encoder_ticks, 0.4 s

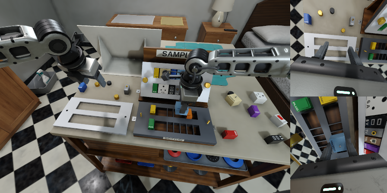R joints 85 49 -102 107 -98 76 -16, 417 -207 86, 0 -1 -100, 97 -26 0, 43. L joints 91 40 -94 102 77 -71 41, 507 127 179, 31 -14 -94, -39 -92 0, 62. Torso joints 436. Base. Head -8 48. Camera 118 -11 507, 66 -9 -75, -14 -99 0
3015,2608,886,3266,931,2914,1870,43,3081,2508,982,3214,2925,1235,2518,62,436,0,0,2048,1957,2598

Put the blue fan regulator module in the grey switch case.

3008,2605,884,3263,925,2909,1872,33,3081,2508,982,3214,2925,1235,2518,62,436,0,0,2048,1956,2598
